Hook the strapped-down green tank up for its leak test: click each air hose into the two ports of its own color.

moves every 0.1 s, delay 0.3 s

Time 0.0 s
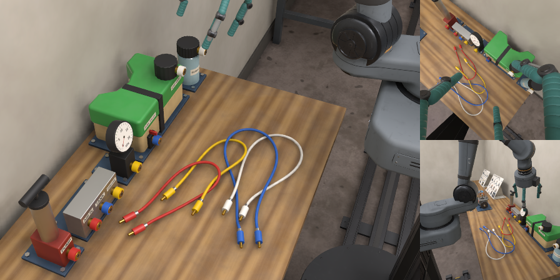C546 R500666497462592488420474554128e567571471

hold
B500505500
B500518500
B501534500
B501546500
B500550500
B500546500
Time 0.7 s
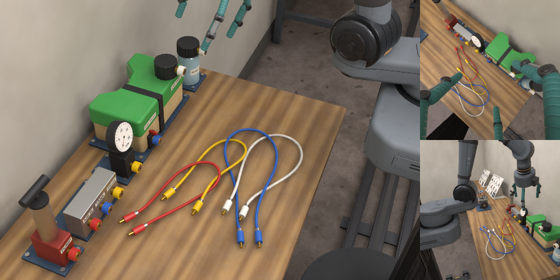C546 R497666491461591488420474555128e564571464

B501535500
B501518500
hold
hold
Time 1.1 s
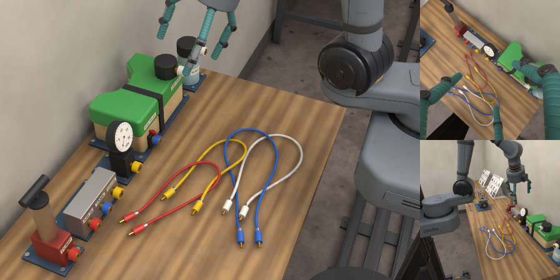C546 R489666471462592489420473554128e556571446

hold
hold
hold
hold
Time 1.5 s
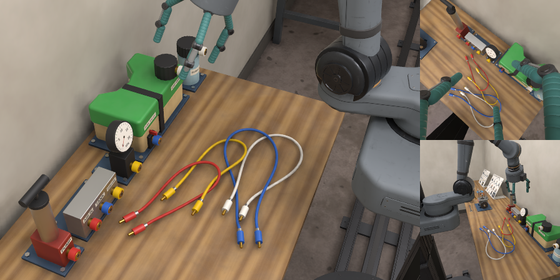C546 R489666472462592488420474554128e556571445

hold
hold
hold
hold
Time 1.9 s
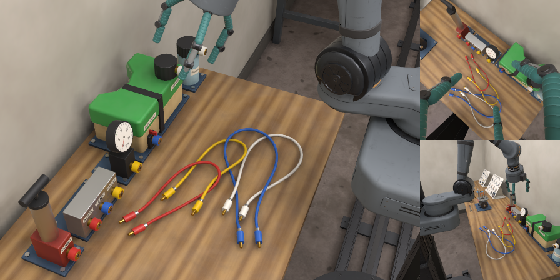C546 R489666471462592488420474554128e556571445

hold
hold
hold
R496505491502502500460
R491510482504504499460
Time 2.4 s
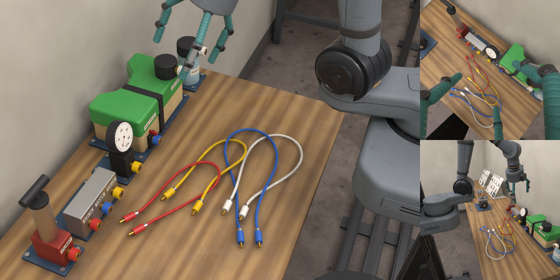C546 R489666471462592488420474554128e556571445

R485514471506506499460
R482518464506508499460
R481520461504508499460
R480521460501508500460
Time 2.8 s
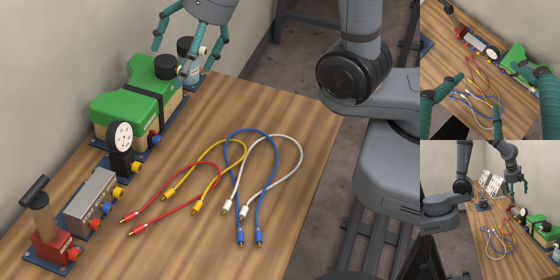C546 R485670464462592495423472557113e554571439

R480521459499507500460
R480520459497507500460
R481519461497507501460
R484517465498506501468
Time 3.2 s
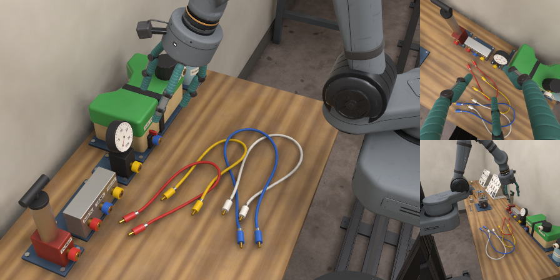C546 R476679447463593502430471565077e546573428

R487512474498504501500
R491508484499503501500
R496504493
hold
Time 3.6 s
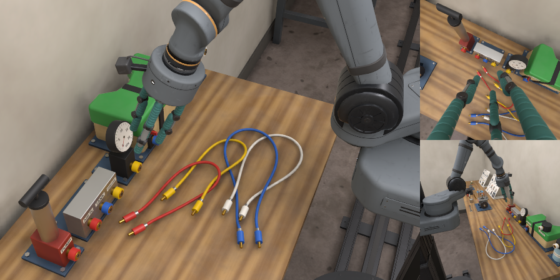C546 R469687432463593502436473572041e538577421

hold
hold
R500500500
R500503499e500503501
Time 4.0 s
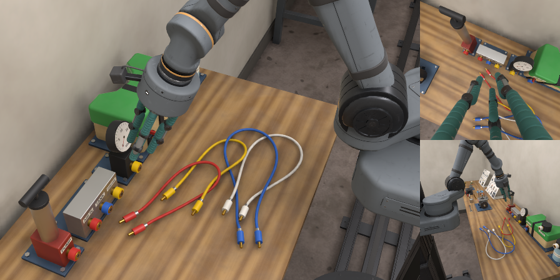C546 R468688430462592502437473573036e537578419

R500509500e500509501
R500515500e500515500
R500520500e499520500
R500525500e497523500
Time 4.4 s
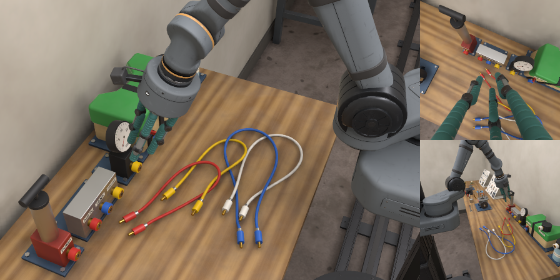C546 R468690430462593502437473573036e537579420

R500525500e496523501
R500522500e498521501
R500521500e500521500
R500520500e500521500
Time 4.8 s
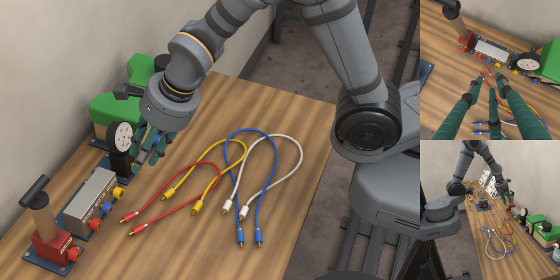C546 R468700430462592502437473573036e536588420

R500520499e500520500
R500520500e500520500
R500520500e500520500
R500520500e500521500
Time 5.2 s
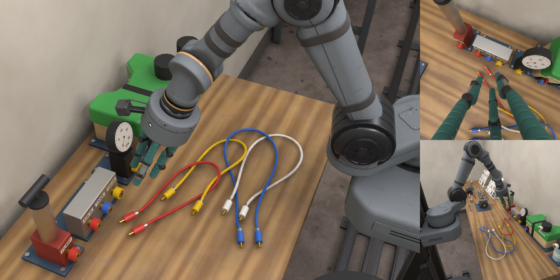C546 R468709430462592502437473573036e536598420

R500519500e501521500
R500520500e501521500
R500521500e500521500
R501522500e499522500
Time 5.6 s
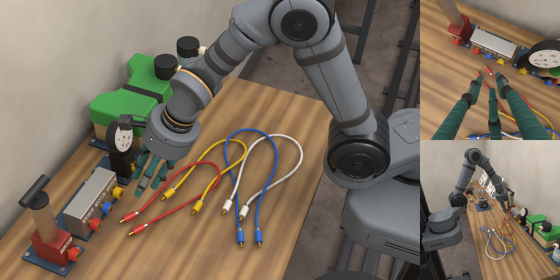C546 R468718430462592502437473573036e536607420

R501519500e501520500
R500513500e504518499
R500507500e503511499
Re501504500
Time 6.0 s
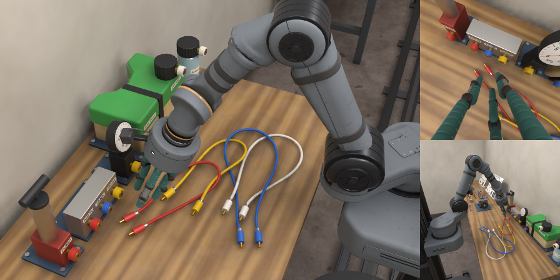C546 R468727430462592502437473573036e536616420

hold
hold
hold
hold
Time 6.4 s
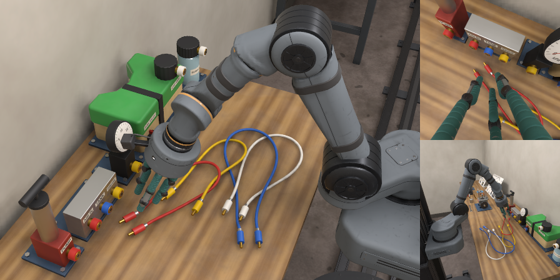C546 R468729430462592502437473573036e537618420

hold
R494505500499500493500
R488510499499500487500
R485514500499501484500
R486516500499501484500
R489518500499501483500
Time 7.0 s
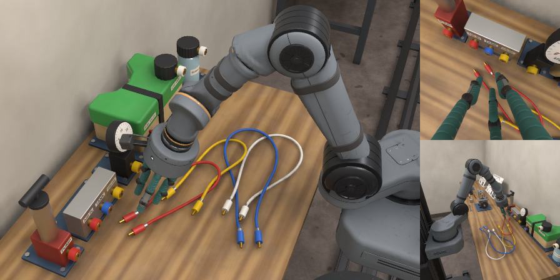C546 R466730430468595501435478573036e531622420

R492519499499501484500
R495519499499501490500
R498518500500501496500
R500513500
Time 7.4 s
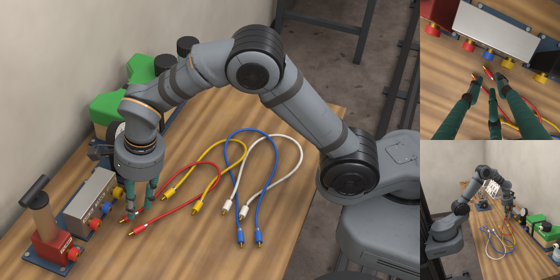C546 R461737430494600500433496574036e514635423

R500508499
R500505499
hold
R500504499500500500490
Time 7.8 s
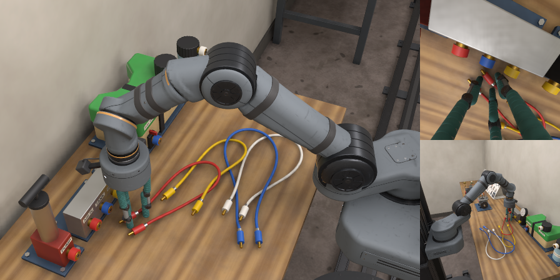C546 R460744430501600500434500575036e510639424

R500504499499500500490
R500504499499500499490
R500504499500500499490
R502504497500500500486
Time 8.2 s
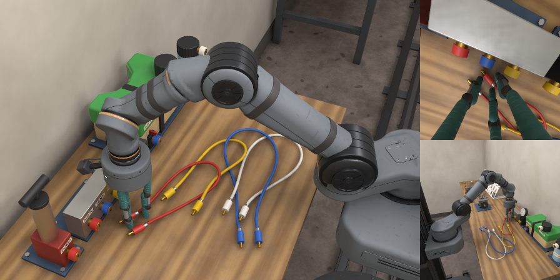C546 R460744430500600500434500575035e510639424

hold
R502504498499500499500
hold
hold
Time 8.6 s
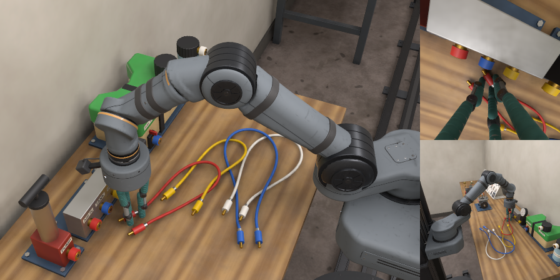C546 R460744430499600500434499575022e510639424

hold
hold
hold
R505494496499502501500
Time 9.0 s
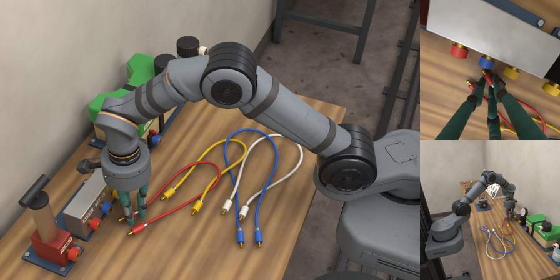C546 R460744430500600500434500575021e510639424

R509484494499504504500
R508477493499508509500
R507478491498512511500
R503481486497513511500
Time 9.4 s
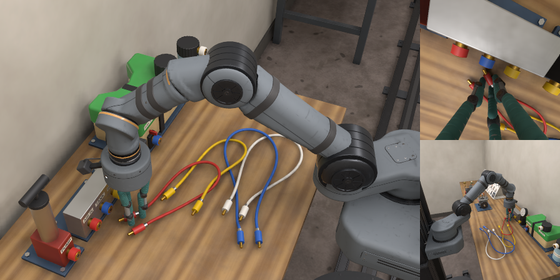C546 R461742429498600499435499576020e514635423

R500483481497514511500
R496487476497515509500
R493490473496515507500
R490494470495516504500
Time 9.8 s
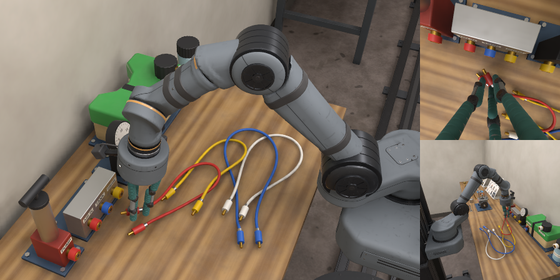C546 R463733424481598498450493586020e526625418

R489497469495517502500
R489499469494517500500
R488500470492516498500
R488501472489514497500
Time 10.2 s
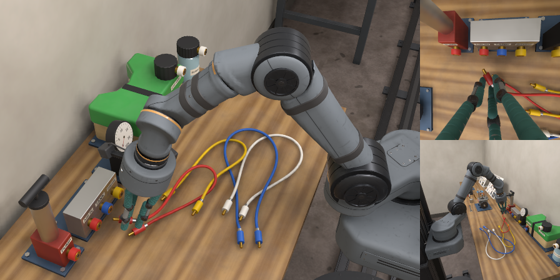C546 R460729412472596497473495596020e529625409

R489502474487513495500
R491503477487511494500
R491505480486510493500
R490509486486509493500
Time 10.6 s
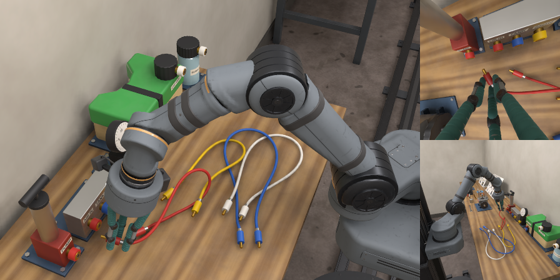C546 R455729399475596491496508600020e524629406

R490513494486508493500
R489511501489506494500
R489507504493504496500
R493503503
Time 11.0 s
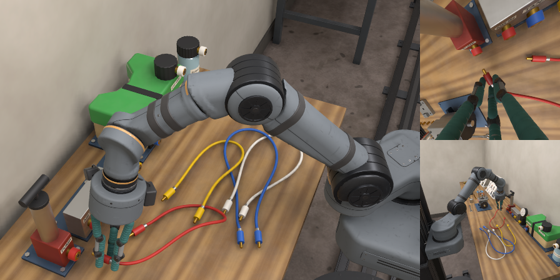C546 R451733392483595476513527595020e515636411

hold
hold
hold
hold
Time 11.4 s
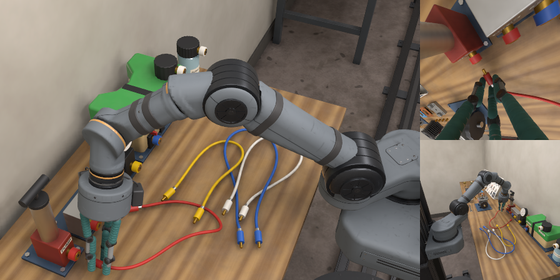C546 R447735392487594468520534592020e511640414

hold
hold
R497501503500498501500
R493502505501496501500
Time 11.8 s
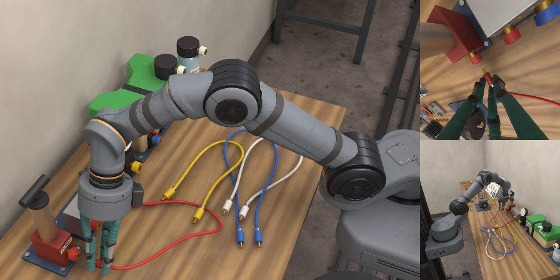C546 R447735392486594468520534592020e511640414

R492501505501497501500
R493501503
R493500502
R493500503
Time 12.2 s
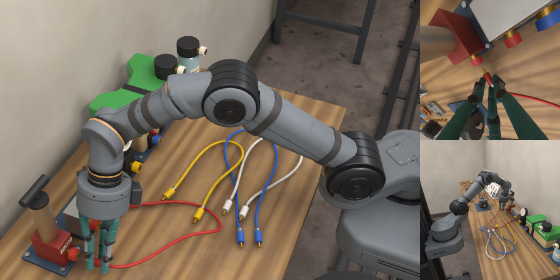C546 R445736394487594469516533593020e509642415

R492500505
R490500508500501502500
R488500510
R485500513501501503500
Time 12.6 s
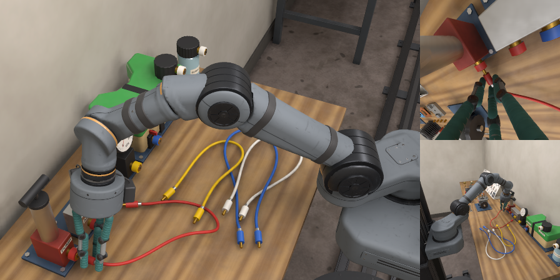C546 R443736395487594468515534593020e507644417

R482500515502502503500
R480500517502502504500
R480500518
R484500515
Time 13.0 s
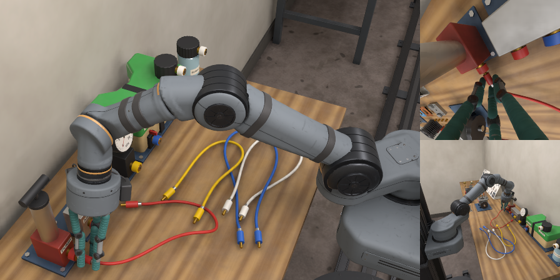C546 R441736395487594467515534593020e505647418

R490500510502502503500
R496500504502501502500
R500500501501501501500
R503499499
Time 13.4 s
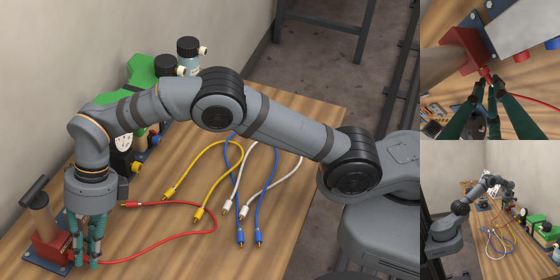C546 R440736396487594467515535593020e505647418

R503499499500500500500
hold
R503499499
hold
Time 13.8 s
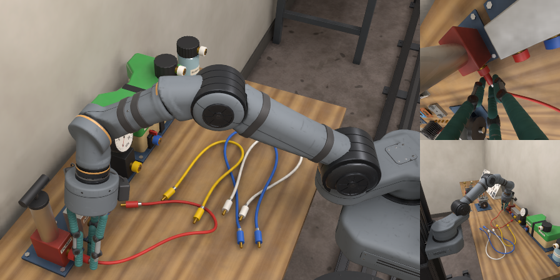C546 R440736396486594468515534593020e506645417

R504499498500500499516
hold
hold
R501500500
hold
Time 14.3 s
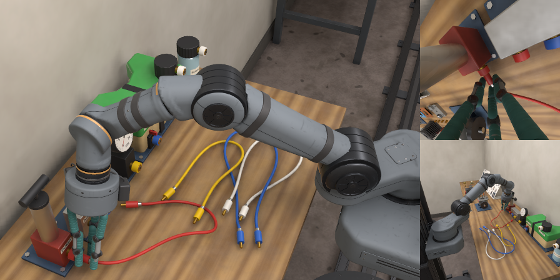C546 R441736395487594468515534593025e506645417

hold
R501498500
R502490500502500501500
R504483502505500503500
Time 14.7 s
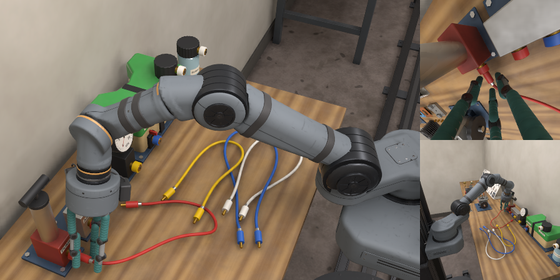C546 R441736395487594468515534593036e506645417

R507483507510499506500
R510487513514498507500
R513491519517497508500
R514495525517497508500
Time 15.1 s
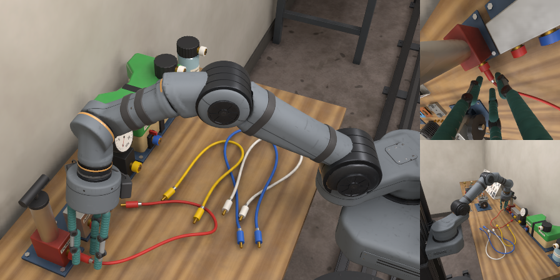C546 R442731396484595473514530595036e511639414

R519498531516495506500
R523500538514493504500
R526502542509491503500
R528503544506490501500
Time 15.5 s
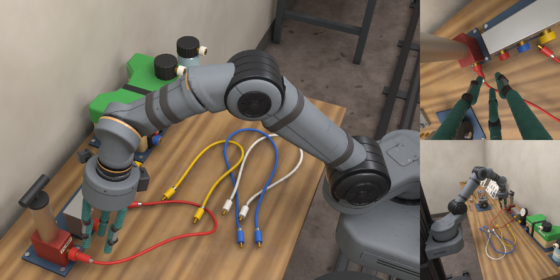C546 R448727405473596494507508599036e523629409

R528504544504490499500
R525504539503491498500
R519503529502493499500
R512502518502495499500
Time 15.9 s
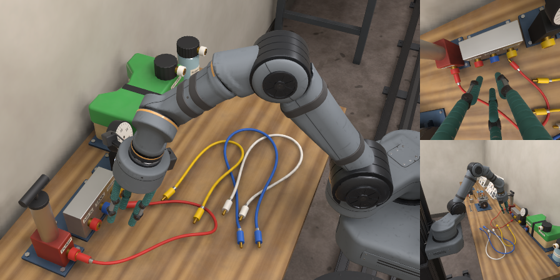C546 R460728423469595502493495600036e531623416

R506501509
hold
hold
hold
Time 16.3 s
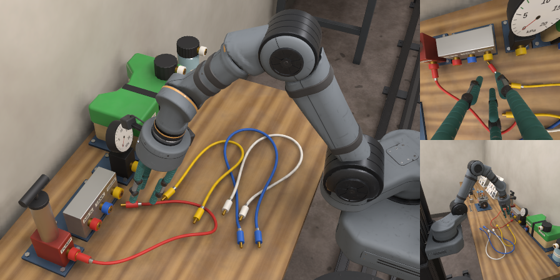C546 R467729434469595502483492598036e534621421

hold
R493507502499499494500
R487513504499499487500
R485520505499500483500
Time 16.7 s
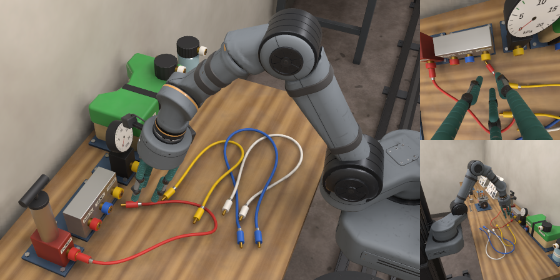C546 R467729435470595502483492598036e534621421

R488523504499499483500
R493523503499499487500
R496521502499500492500
R499516500
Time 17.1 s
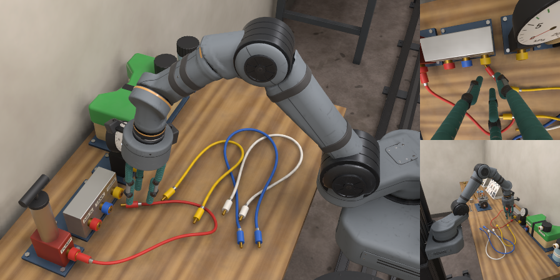C546 R462736436490599501481497598036e517632426

R500511499500500500500
hold
R500504500
R500504500500500500490
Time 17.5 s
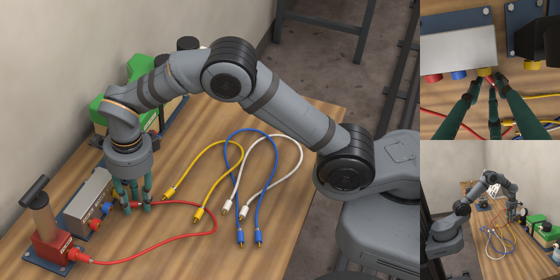C546 R461744437501600500480500598036e510639428

R500504500500500500490
R500504500500500500490
R499504500500500500480
hold
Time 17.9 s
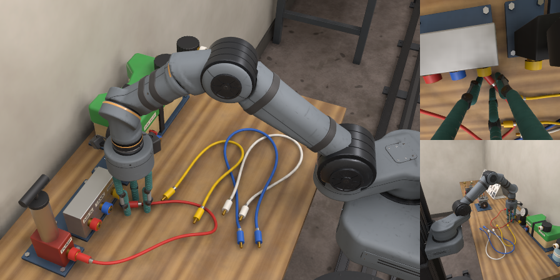C546 R461744437500600500480500598035e510639428

hold
hold
hold
hold
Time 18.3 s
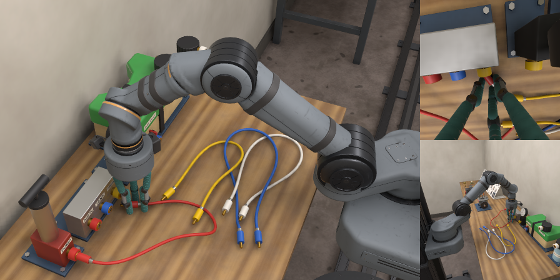C546 R461744437500600500480500598023e510639428

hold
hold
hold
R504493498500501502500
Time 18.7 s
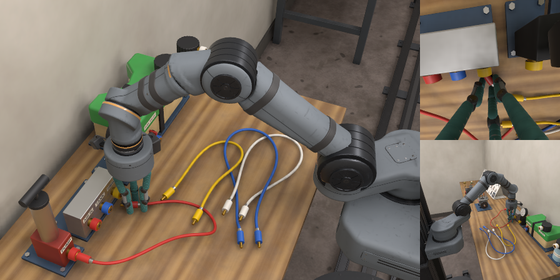C546 R461744437500600500480500598021e510639428

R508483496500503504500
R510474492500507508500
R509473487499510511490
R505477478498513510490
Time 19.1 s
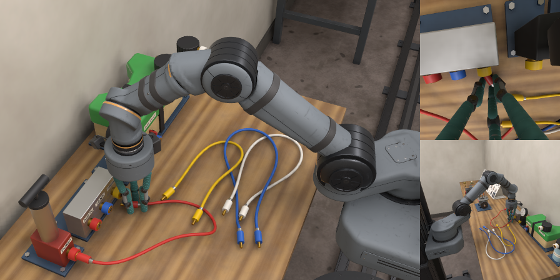C546 R462742436498600500481500598020e514635427

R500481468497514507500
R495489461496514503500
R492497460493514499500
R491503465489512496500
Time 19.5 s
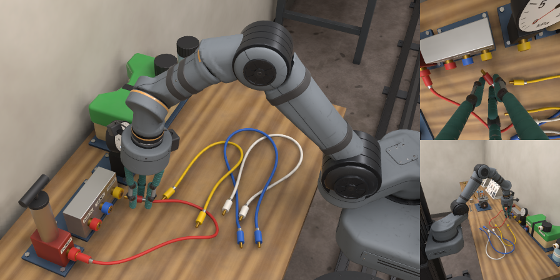C546 R465731429483599499498500600023e527625419

R491506474486509496500
R491510484484507496500
R491513493484506496490
R489511500487504497500
